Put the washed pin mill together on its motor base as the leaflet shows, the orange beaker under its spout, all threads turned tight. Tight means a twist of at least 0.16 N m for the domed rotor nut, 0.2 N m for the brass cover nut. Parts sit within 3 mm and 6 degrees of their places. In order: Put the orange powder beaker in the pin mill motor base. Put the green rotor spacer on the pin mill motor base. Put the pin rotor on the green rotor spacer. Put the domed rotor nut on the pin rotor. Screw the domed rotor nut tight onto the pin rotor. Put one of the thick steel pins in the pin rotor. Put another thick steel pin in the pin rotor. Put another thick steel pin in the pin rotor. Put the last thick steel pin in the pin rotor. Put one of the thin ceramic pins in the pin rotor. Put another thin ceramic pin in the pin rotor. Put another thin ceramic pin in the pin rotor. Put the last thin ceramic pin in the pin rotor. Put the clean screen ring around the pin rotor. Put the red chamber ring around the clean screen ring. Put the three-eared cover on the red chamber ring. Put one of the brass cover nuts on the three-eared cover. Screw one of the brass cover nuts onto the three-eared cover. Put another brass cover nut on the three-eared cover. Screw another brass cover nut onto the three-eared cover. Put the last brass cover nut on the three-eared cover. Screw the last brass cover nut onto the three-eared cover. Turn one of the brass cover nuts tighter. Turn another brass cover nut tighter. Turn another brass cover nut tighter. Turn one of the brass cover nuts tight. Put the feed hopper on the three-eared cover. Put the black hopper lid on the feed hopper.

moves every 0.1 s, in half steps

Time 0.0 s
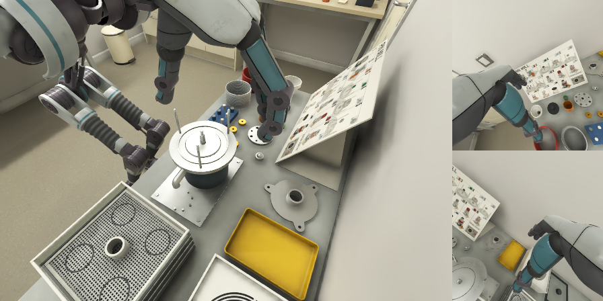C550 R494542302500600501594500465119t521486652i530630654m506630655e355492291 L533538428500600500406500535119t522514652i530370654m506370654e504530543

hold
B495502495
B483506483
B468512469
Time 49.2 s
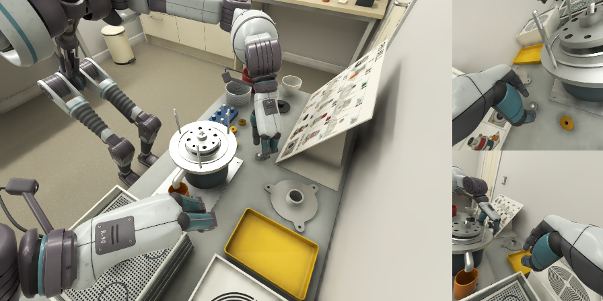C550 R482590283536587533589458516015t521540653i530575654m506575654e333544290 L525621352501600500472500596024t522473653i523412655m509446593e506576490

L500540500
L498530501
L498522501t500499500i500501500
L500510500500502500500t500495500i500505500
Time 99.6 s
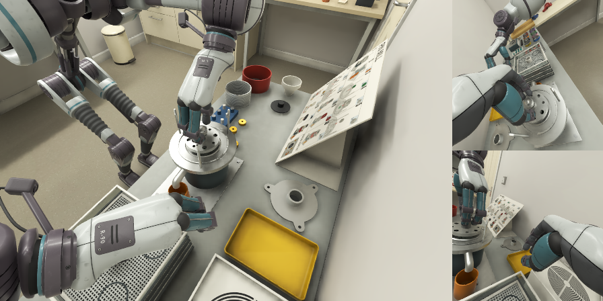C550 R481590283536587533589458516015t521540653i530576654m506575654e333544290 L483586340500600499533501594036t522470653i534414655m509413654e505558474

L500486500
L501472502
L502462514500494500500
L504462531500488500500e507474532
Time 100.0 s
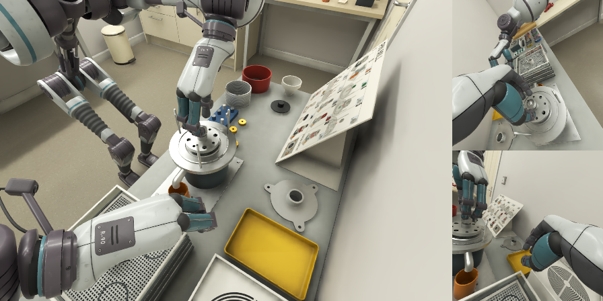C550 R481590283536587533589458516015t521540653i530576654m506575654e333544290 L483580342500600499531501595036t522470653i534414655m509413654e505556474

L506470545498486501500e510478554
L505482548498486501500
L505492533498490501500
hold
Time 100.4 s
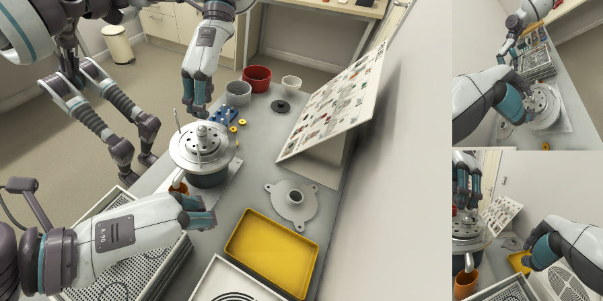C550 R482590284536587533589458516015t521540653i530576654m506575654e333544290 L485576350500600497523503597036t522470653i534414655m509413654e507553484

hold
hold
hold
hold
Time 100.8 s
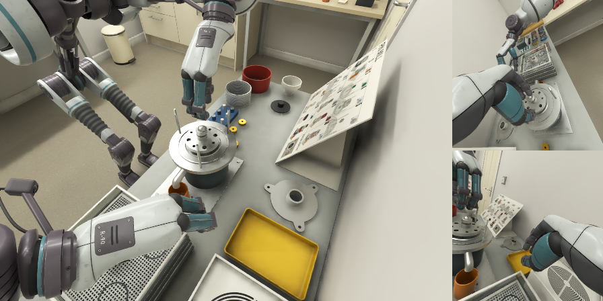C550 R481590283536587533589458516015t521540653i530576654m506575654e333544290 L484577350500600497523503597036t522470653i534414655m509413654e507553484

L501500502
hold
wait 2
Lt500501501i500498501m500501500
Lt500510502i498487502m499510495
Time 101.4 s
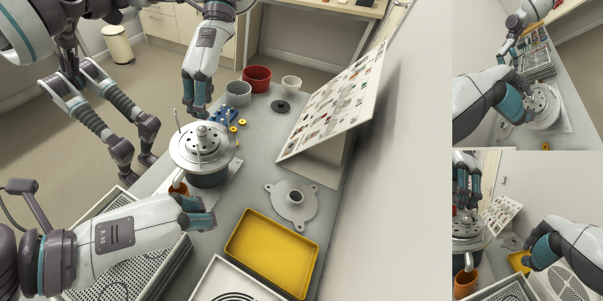C550 R481590283536587533589458516015t521540653i530576654m506575654e333544290 L485577350500600497523503597037t522471653i534413655m509414654e507553484

Lt499525502i496472502m498523475
Lt500536499i493468499m499530453
Lt500529498i493472496m500519451
Lt500519497i492484496m501507472
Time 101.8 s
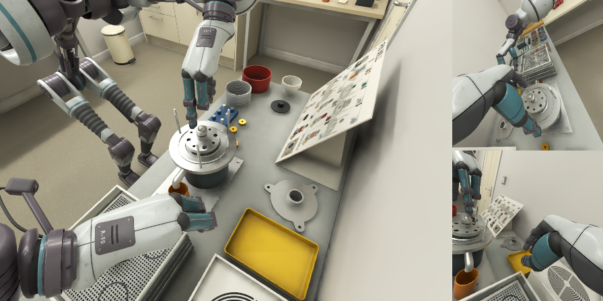C550 R481590283536587533589458516015t521540653i530576654m506575654e333544290 L485577350500600497523503597078t521508653i526374654m508446601e507553484

Lt500508498m501502490
Lm501500494
hold
L501500502t500499500i499502500m500499497
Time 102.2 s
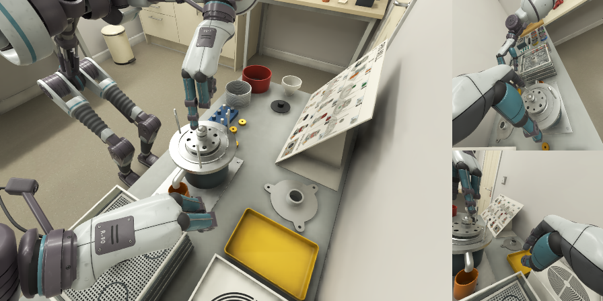C550 R481590283536587533589458516015t521540653i530576654m506575654e333544290 L485577350500600497523503597084t521513652i522372653m509446593e507553484

L503502516500498500500t500496501i499505501
L504502535500494500500t500493501i499507501
L510504559498486501500t500491501i500506500
L512508580496476500500t500490501i500505499e506500595
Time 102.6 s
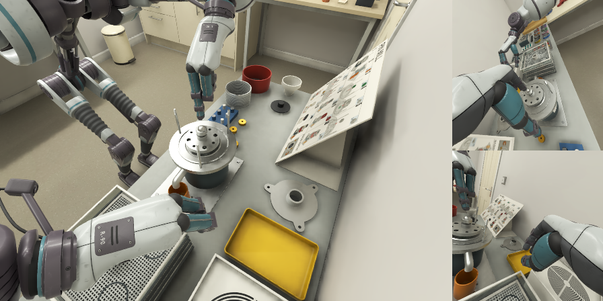C550 R481590283536587533589458516015t521540653i530576654m506575654e333544290 L486578359500600496516504599067t521504653i521387657m509446593e507554492

L514520594496468500500t500490500i500502498e503502614
L511532597496466502500t500489500e497510616
L509550592496466502500t500490500i500503499e491522608
L509562587496464500500t500490500i500507500e486526606
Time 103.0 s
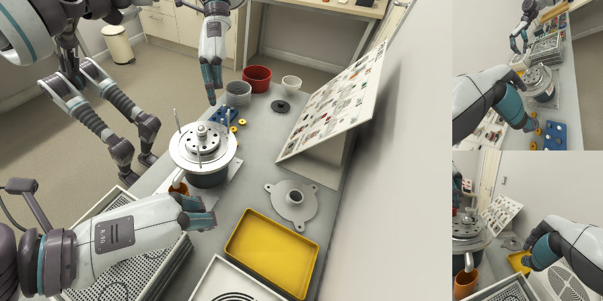C550 R481590284536587533589458516015t521540653i530576654m506575654e333544290 L488584376501600493494507600055t521493654i521389655m509446593e507556516

L509568583496468500500t500490500i500510500e482530601
L508568581496472500500t500491500i500510500e478530592
L506562576498482501500t500491500i500510500
L506556569t500492500i500510500
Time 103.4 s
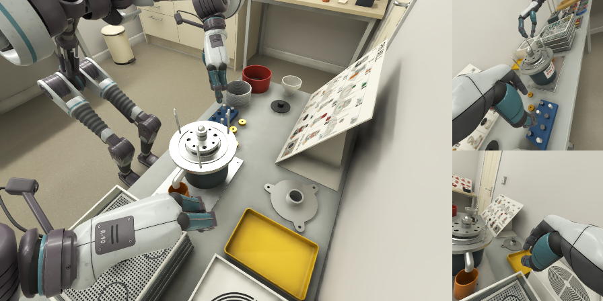C550 R481590283536587533589458516015t521540653i530576654m506575654e333544290 L490599395503599490473510596035t521480654i521403655m509446593e502562536

L506542554t500491500i501510500
L506530541t500491500i501511500
L503516523t500490500i501506500
Lt500497500i500506500
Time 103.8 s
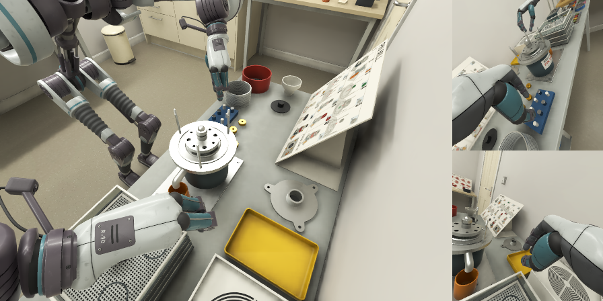C550 R481590283536587533589458516015t521540653i530576654m506575654e333544290 L491605403503599490474510596018t521469654i523414655m509446593e499565546

Lt500496500i500505500
Lt500497499i500505499
Lt501486497i502513497m500500497
Lt500499500i500501500m499500500
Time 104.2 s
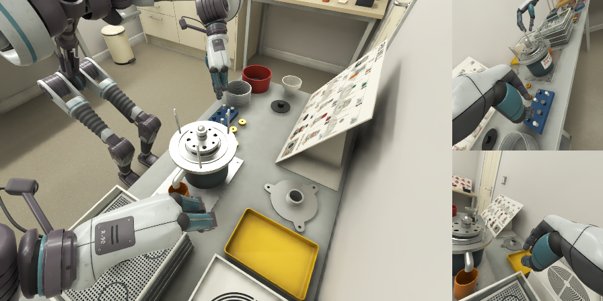C550 R481590283536587533589458516015t521540653i530576654m506575654e333544290 L491605402503600491474510596009t522463653i523422654m509446592e499565546

L501508502t501495499i501505499m500500499
L501526502t499505501i499494501m500500502
L500544500502498499500
L502556499500496500500m500500501e497518499
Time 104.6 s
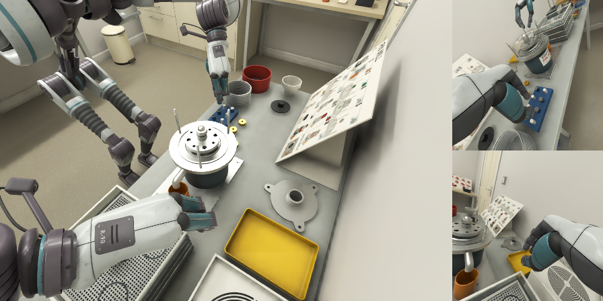C550 R481590283536587533589458516015t521540653i530576654m506575654e333544290 L491611402503600491473509596011t521464653i523420654m508446593e498568546

L500558500
L500550500t500501500
L500538500
L500526500
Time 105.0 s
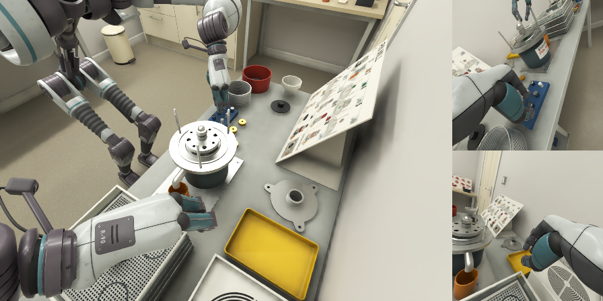C550 R481590283536587533589458516015t521540653i530576654m506575654e333544290 L491620402503600491472510596012t521465653i523419654m508446593e498572547

L500516500t500497500i500502500
L500508500502502499500t500495500i500504500
L500502500500504500500
Lt500496500i500504500
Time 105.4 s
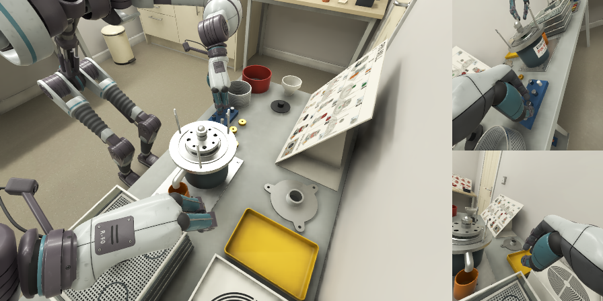C550 R481590283536587533589458516015t521540653i530576654m506575654e333544290 L491622402503600491474509596006t521461653i523422655m508446593e498573547

Lt500496500i500504500
Li500504500
Lt500496500i500504500
Lt500496500i500499500
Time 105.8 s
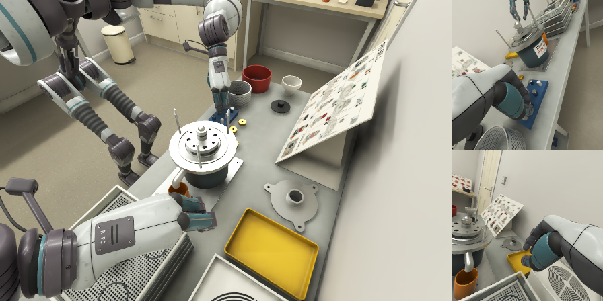C550 R481590283536587533589458516015t521540653i530576654m506575654e333544290 L491622402503600491474510596001t521457653i524425655m508446593e497573547

Lt500499499i500503499
Lt501494498i502508498m500500497
Lt501490497i502514496m500501496
L499502498t501488496i502514495m500500496
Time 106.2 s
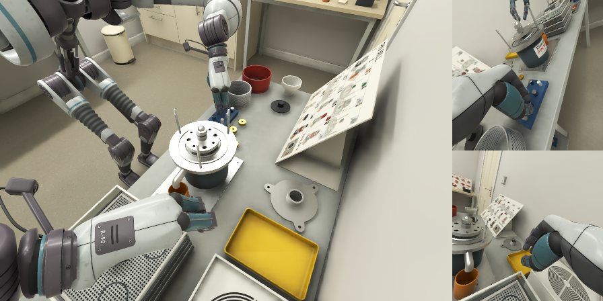C550 R481590283536587533589458516015t521540653i530576654m506575654e333544290 L491622402503600491474510596000t521456653i524427655m508446590e497573547

Lt501487496m500500496
Lt502489497i502510497m500500496
Lt501496499i500502500m500500496
Lt500501500m500500497
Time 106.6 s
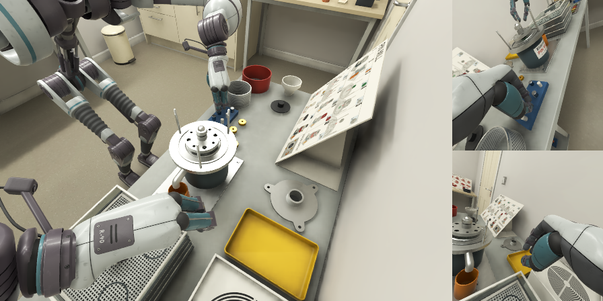C550 R481590283536587533589458516015t521540653i530576654m506575654e333544290 L491621402503599490474510596000t522451651i525432653m509446585e498573547

hold
Lm500500501
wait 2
L502500499500500500500t500499500m500500501
hold
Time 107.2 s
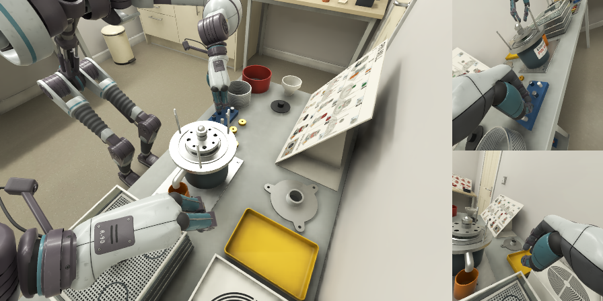C550 R481590283536587533589458516015t521540653i530576654m506575654e333544290 L491621402503599490474510596000t521452651i525433653m509446585e498573547

hold
L500504500
hold
L500500500
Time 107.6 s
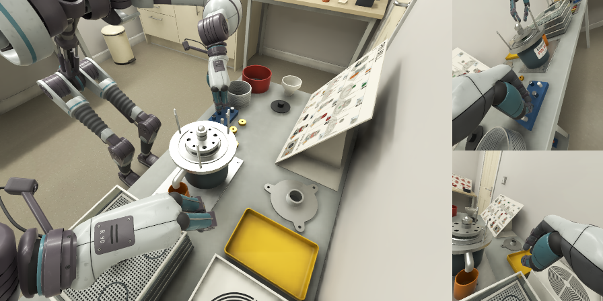C550 R481590283536587533589458516015t521540653i530576654m506575654e333544290 L491621402503599490474510596000t522452652i525433653m509446586e498573547

hold
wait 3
Lt500501500i500498500m500500501
Lt500506501i499493501m500500503
Lt500510502i499489502m500500506
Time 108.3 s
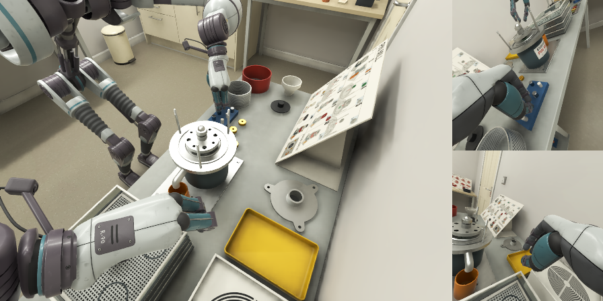C550 R481590283536587533589458516015t521540653i530576654m506575654e333544290 L491621402503599490474510596000t521454652i525430653m509446587e498573547

Lt500509501i499491501m500500506
Lt500506501m500500503
Li499498500m500500501
hold
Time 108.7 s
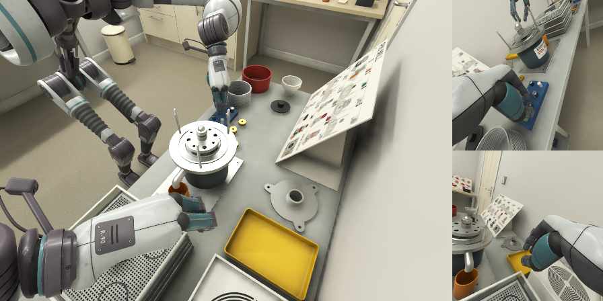C550 R481590283536587533589458516015t521540653i530576654m506575654e333544290 L491621402503599490474510596010t521463654i523421655m509446593e498573547

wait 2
Lt500497500
Lt500494500i500504500
Lt500494500
Lt500494500i501505500
Lt500495500i501505500
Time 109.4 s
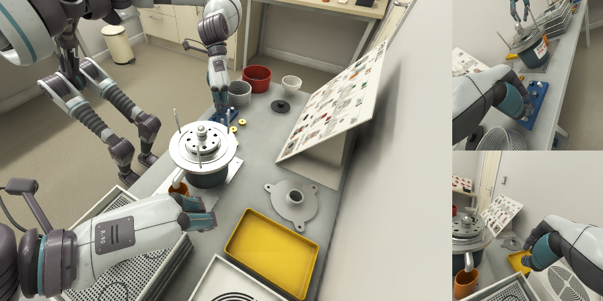C550 R481590283536587533589458516015t521540653i530576654m506575654e333544290 L491621402503599490474510596002t521458654i524424655m509446593e498573547

Lt500495500i501505500
Lt500495499i500505500
Lt500499499i500501500
Lt500495498i500504498m500500499
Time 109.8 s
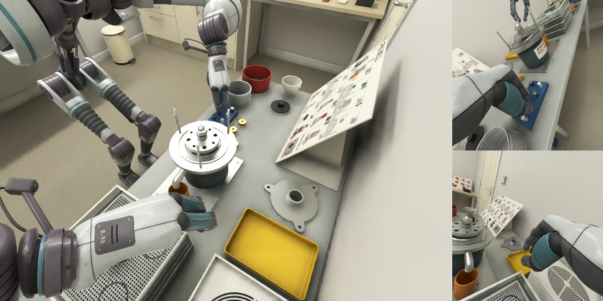C550 R481590283536587533589458516015t521540653i530576654m506575654e333544290 L491621402503599490474510596000t522453653i524429655m509446593e498573547

Lt500494498i501505498m500500497
Lm500500496
Lm500500496
Lm500500497
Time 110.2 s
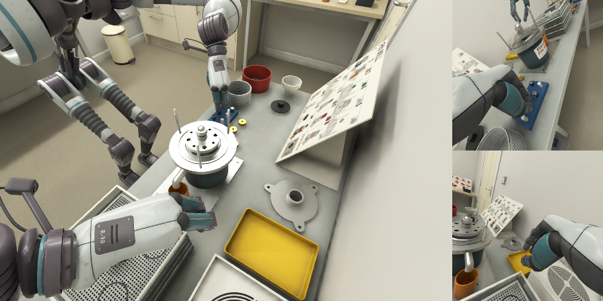C550 R481590283536587533589458516015t521540653i530576654m506575654e333544290 L491621402503599490474510596000t522451652i525432654m509446588e498573547

hold
hold
Lm500500499
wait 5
L500508500500502500500t500498500i500500499m500500501
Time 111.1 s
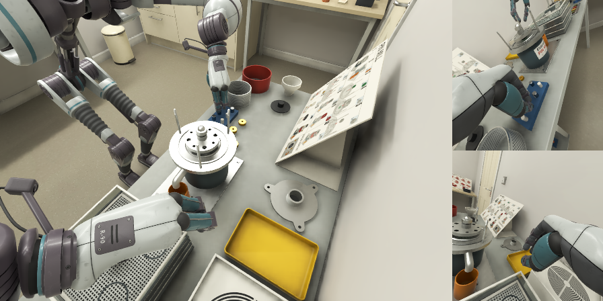C550 R481590283536587533589458516015t521540653i530576654m506575654e333544290 L491621402503599490474510596000t522451652i525432654m509446586e498573547

L501512502502504499500t500505500i499495500m500500503
L501510502503504501500t500512501i498488501m500500506
L502510499t499514501i498487502m500501504
Lt500511501i499489502m500500503
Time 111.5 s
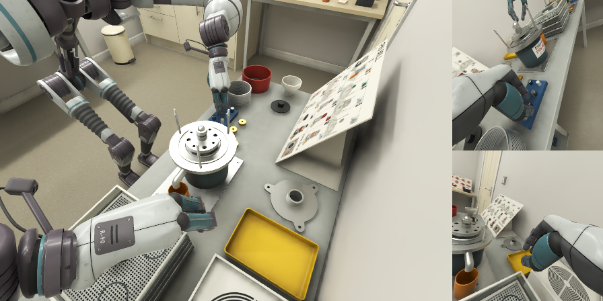C550 R481590283536587533589458516015t521540653i530576654m506575654e333544290 L491623402502600491476509597009t521462653i523420655m509446592e498573546

Lt500505500i499496500
Li500499500
hold
L500498500
L500498500
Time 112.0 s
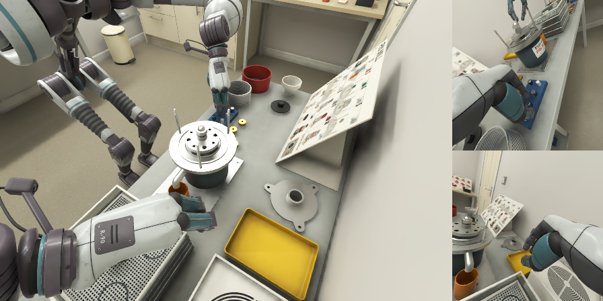C550 R481590283536587533589458516015t521540653i530576654m506575654e333544290 L491622402502600491476509597013t521465653i523418655m509446593e498573546

Li500501500
hold
hold
L500490500
L500478500
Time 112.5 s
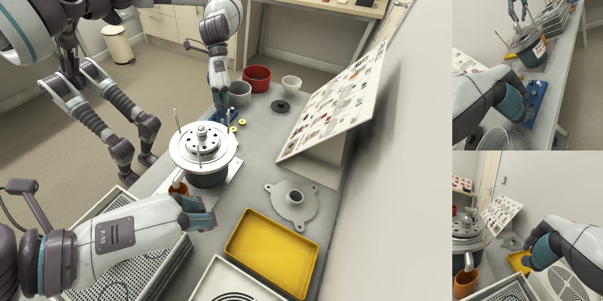C550 R482590283536587533589458516015t521540653i530576654m506575654e333544290 L491621402502600491476509597013t521465653i523419655m509446593e498573546

L500466500
L500460500
L500450500500498500500
L500446500e504472500
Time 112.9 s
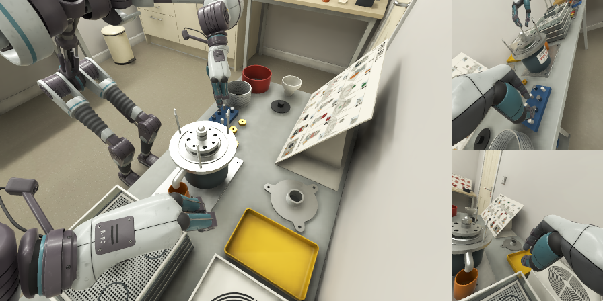C550 R482590283536587533589458516015t521540653i530576654m506575654e333544290 L491612402502600491475509596013t521465653i523419655m509446592e498569546

L500452500499498498500
L500462500
L500478500500498500500
hold
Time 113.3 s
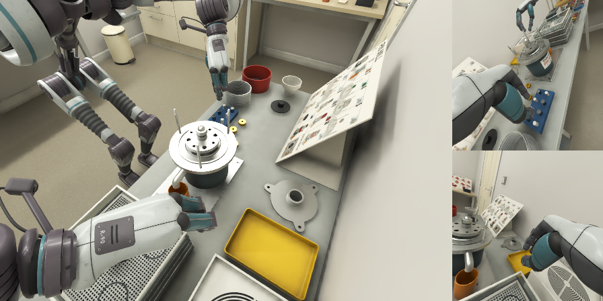C550 R481590283536587533589458516015t521540653i530576654m506575654e333544290 L491605402503600491474510596013t521465653i523419655m509446593e499565546

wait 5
L500502500
hold
hold
hold
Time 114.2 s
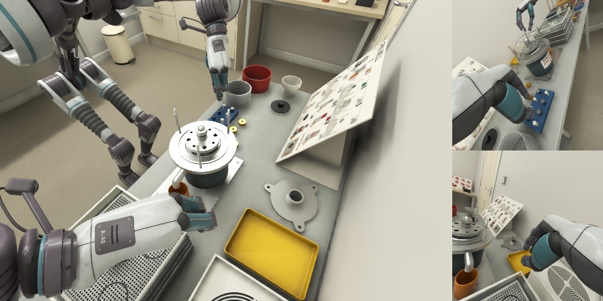C550 R481590283536587533589458516015t521540653i530576654m506575654e333544290 L491605402503600491474510596013t521465653i523419655m509446593e499566546

L500518500
L503538501500498500500
L503554501
L503558501498496501500
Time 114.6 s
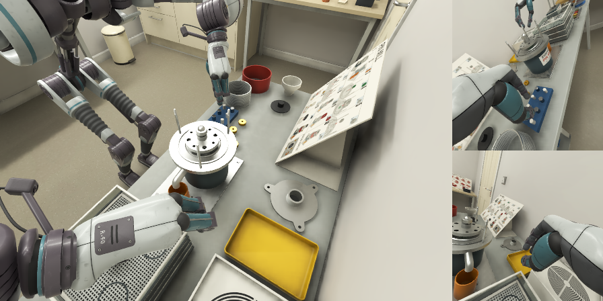C550 R481590283536587533589458516015t521540653i530576654m506575654e333544290 L491610402503600491473509596013t521465653i523419655m509446592e498569546

L500554500e495520504
L500542500
L500528500
L500522500t500499500i500503500
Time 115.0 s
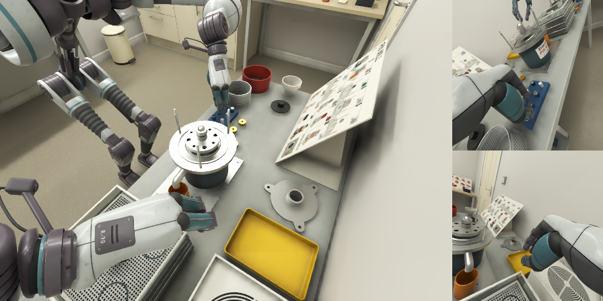C550 R481590283536587533589458516015t521540653i530576654m506575654e333544290 L491621402503599490472510595013t521465653i523419655m509446593e497573547

L500512500500502500500t500495500i500506500
L500502500500504500500
L500498500500504500500t500496500i501506500
Lt500496500i501506500
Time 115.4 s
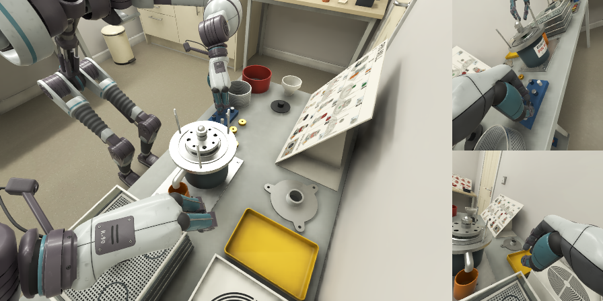C550 R482590283536587533589458516015t521540653i530576654m506575654e333544290 L491623402503600490474510596005t522461653i524425655m509446593e497573547

Lt500496500i501506500
Lt500499500i500501500
Lt500496499i501506498m500500499
Lt501491497i502512496m500500496
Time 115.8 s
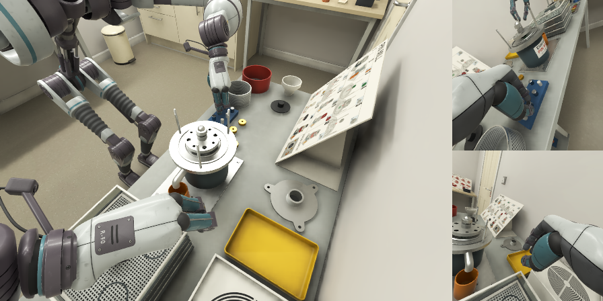C550 R481590283536587533589458516015t521540653i530576654m506575654e333544290 L491622402503599490474510596002t522459653i524428656m509446592e497573547

L500500500t501486496i502515495
L500490500m500500496
L499476498t501486496i502514495m500500496
L498460490m500500496
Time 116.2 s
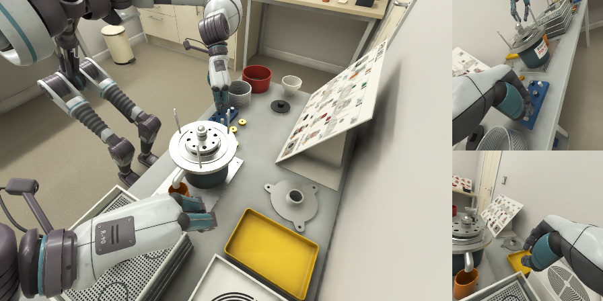C550 R482590283536587533589458516015t521540653i530576654m506575654e333544290 L491620402503599490474510596001t521459653i524430655m509446587e497572547

L495450478m500500496
L490438456502498499500e523472447
L485432439502496499500t503485495m500500496e529468425
L482430427500494500500e529470414
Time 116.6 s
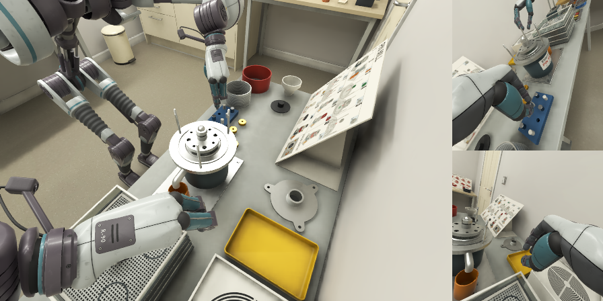C550 R482590284536587533589458516015t521540653i530576654m506575654e333544290 L489608394503600491473510596001t521459653i524430655m509446582e502567537

L481432425500492500500e526470408
L481430424500494500500m500499498e523466406
L481430424500494500500t501491498e518464405
L480432422498494501500e513462408
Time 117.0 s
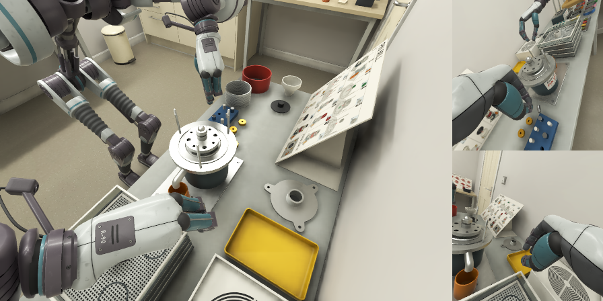C550 R482590283536588533589458516015t521540653i530576654m506575654e333544290 L485593378503600491468509594000t522452651i525436653m509445579e507560518

L481438424499494498500t499506502i499494502m500501514
L488460451499496498500t499502502i499498502
Lt500499502
L501500502i500503501
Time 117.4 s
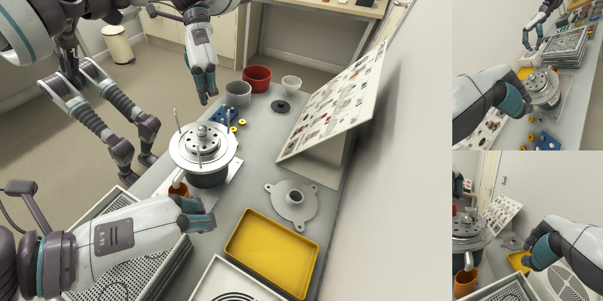C550 R481590283536587533589458516015t521540653i530576654m506575654e333544290 L483585367504600492465509593000t521454653i525433655m509446593e508555505

Lt500494500
Lt500494498i501506498m500500499
Lt501489497i502511497m500501496
Lt501496498i501505499
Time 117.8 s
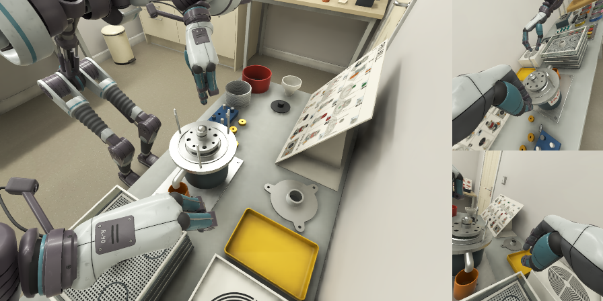C550 R481590283536587533589458516015t521540653i530576654m506575654e333544290 L483585368504600491465510593000t521450653i525435655m509446592e508555505

Lm500500496
Lt500499499i500499500m500500498
Lt499513502i498484503m500500499
Lt500528504i497458503m500500502
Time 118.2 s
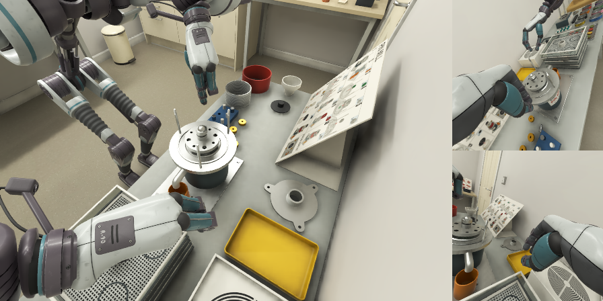C550 R482590283536587533589458516015t521540653i530576654m506575654e333544290 L483585368504600491465510593000t521455654i525434656m509446588e508555505

Lt501544502i497443499m500500504
Lt501547497i498457497m500499504
Lt500533495i499478496m500499503
Lt500518496i500486496
